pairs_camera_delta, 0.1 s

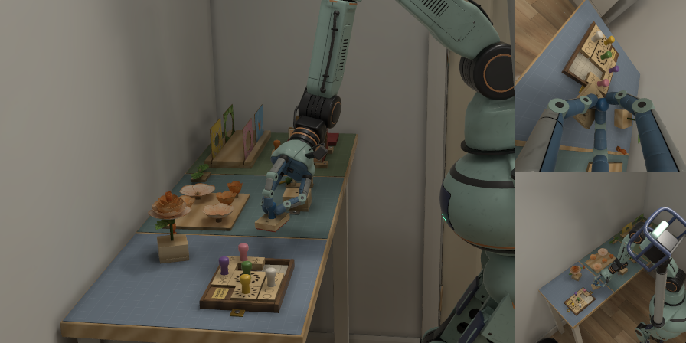R 31 69 1666, -41 81 -42, -91 -41 9, 14, tips 0 -13 145, 15 9 146, -13 8 146. Base. Camera 1502, -4 -95 -32

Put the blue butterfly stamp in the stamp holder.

position x=+2 y=+22 z=-35 rotation rx=-0.7 ry=-8.7 rz=-3.2 grip=-14 thumb thumb_x=+0 thumb_y=+16 thumb_z=-9 index index_x=-25 index_y=-14 index_z=-16 middle middle_x=+23 middle_y=-10 middle_z=-15 | base forward=+0 left=+0 turn_left=+0.0
